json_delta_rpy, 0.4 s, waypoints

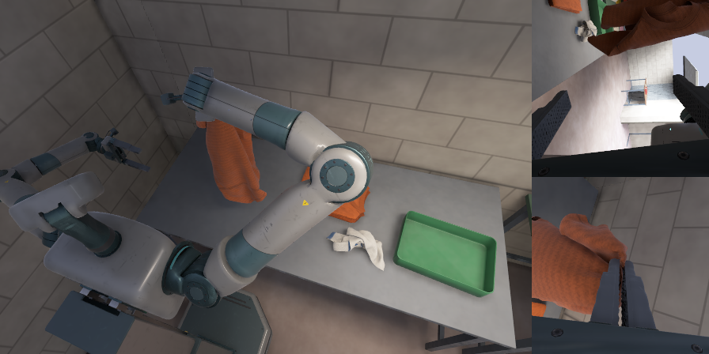R 533 -56 804, 64 45 -62, 64 13 76, 4. L 471 346 437, 0 -98 -19, 0 -19 98, 128. Base. Camera -42 -505 1342, 52 27 -81, 33 -94 -10

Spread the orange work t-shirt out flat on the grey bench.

{"right": {"position": {"x": 4.6, "y": -7.2, "z": 23.8}, "rotation": {"roll": 2.1, "pitch": -2.8, "yaw": 0.0}, "grip": 0.00}, "left": {"position": {"x": 2.5, "y": -9.2, "z": -8.3}, "rotation": {"roll": -5.0, "pitch": 0.0, "yaw": 0.0}}, "base": {"forward": -0.1, "left": -0.1, "turn_left": 0.0}}
